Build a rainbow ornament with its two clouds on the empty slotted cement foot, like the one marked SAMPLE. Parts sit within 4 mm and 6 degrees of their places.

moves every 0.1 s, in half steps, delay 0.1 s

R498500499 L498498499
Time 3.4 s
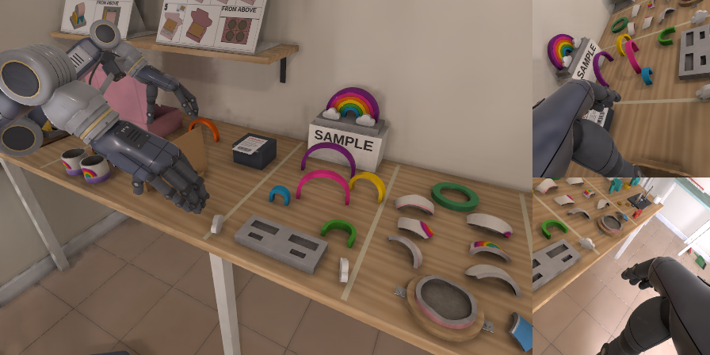C533 R460580355507599514597497476096t515488623i521606624m504606625r487607622l472604602e363569351 L437585448508599492400508495096t515512623i521394624m504394625r487393622l472396602e357579414

hold
Li501500500r500511501l500502501
Li502500500m501500500r500542494l502524507
Li502500500m502500500r502563467l506554496
Lr503551448l507561468
Ll505539455
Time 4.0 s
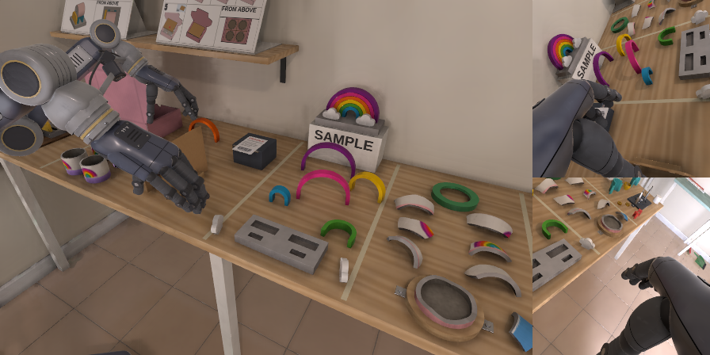C533 R460580355507599514597497476096t515488623i521606624m504606625r487607622l472604602e363569351 L437584448508599492400508495096t515512623i523395624m505394625r488437613l474423609e357579414

Ll501511465
Ll500499484
L500500497t500499500i501502501m500501500r500499495l500499494
L504506488t500491501i500512501m500509500l501500497
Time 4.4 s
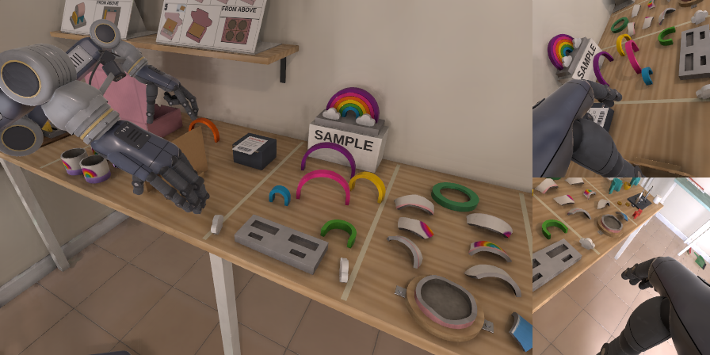C533 R460580355507599514597497476096t515488623i521606624m504606625r487607622l472604602e363569351 L437584448508599492400508495096t515512623i523394624m506394625r490461570l478461562e357579414

L511518476503502500500t500489501i500514501m500512500
L522530462510506497500t500485501i500512500m500512500
L531540448514508496500t500487500i500510499m500512500
L535548439518510494500t500487500i500511500m500512500
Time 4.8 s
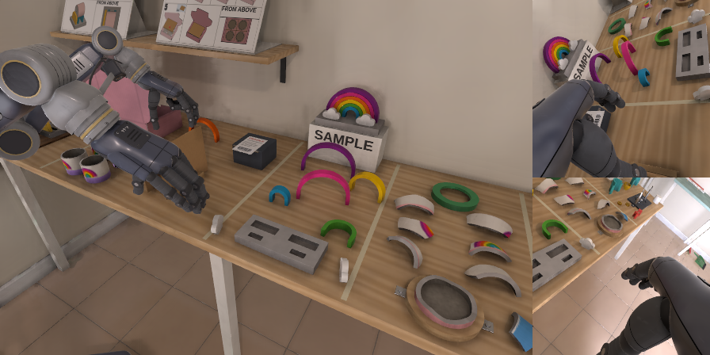C533 R460580355507599514597497476096t515488623i521606624m504606625r487607622l472604602e363569351 L440589444509599495400509497078t515501624i523409626m506405625r490460566l479461560e356580411

L539552434521514493500t500493500i500510500m500512500
L540556430521514496500t500494500m500505500
L538560428521514499500t500496500m501505500
L536562429522512502500i500501500
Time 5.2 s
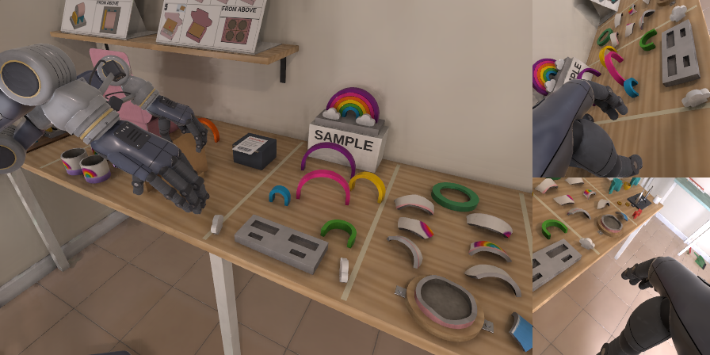C533 R460580355507599514597497476096t515488623i521606624m504606625r487607622l472604602e363569351 L449600430512599508401512508054t515489624i523420625m506419625r490460566l479461560e353584404

L533564429520510503500t500498500i500502500
L533564429522508505500t501490499i500506499m500506499r500500497l500500498
L536562429522506505500t500497500i500502500m500502500r500500499l500500499
L535556433520504503500t500501500i500498500m500499500
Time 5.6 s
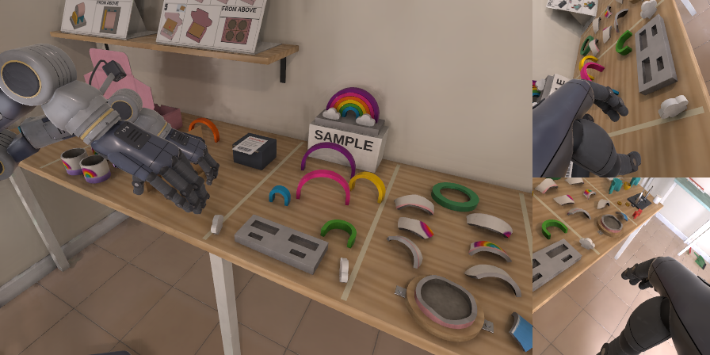C533 R460580355507599514597497476096t515488623i521606624m504606625r487607622l472604602e363569351 L457615415511597524402506518046t515484624i523423625m507423625r490460566l479461559e353585400

L531550441520504503500r500500501l500500501
L526540454517504501500
L516532470514502498500
L510520485508502499500
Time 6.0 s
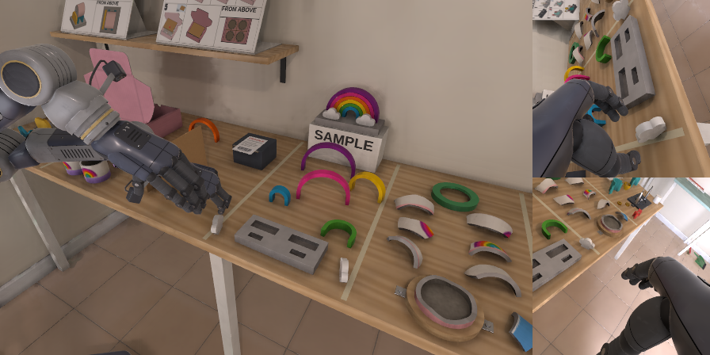C533 R460580355507599514597497476096t515488623i521606624m504606625r487607622l472604602e363569351 L465627402509592539402500522048t515485624i523422625m507422625r490460566l479461559e359583396

L502508494
hold
hold
hold
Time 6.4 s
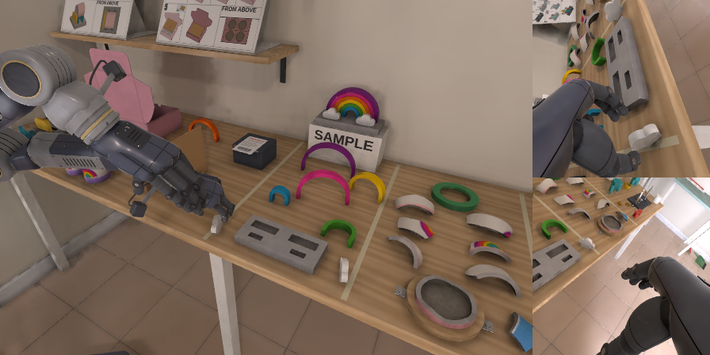C533 R460580355507599514597497476096t515488623i521606624m504606625r487607622l472604602e363569351 L466629401509591541403500523048t515485624i523422625m507422625r490460566l479461560e359583395

hold
hold
L496498499
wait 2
L499502502t500498500i500501500m500501500
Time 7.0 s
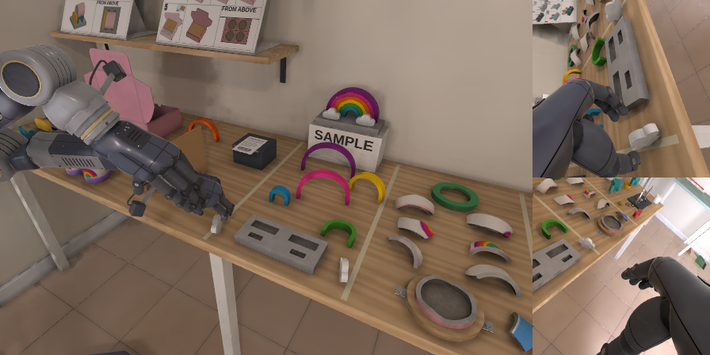C533 R460580355506599514597497476096t515488623i521606624m504606625r487607622l472604602e363569351 L466629401509591541403500522048t515485624i523421625m507422625r490460566l479461560e359583395

L499512507t500494500i500505500m500505500
L501522511500498500500
L502530514t500495500i500505500m500505500
L502532514t500496500i500505500m500505500
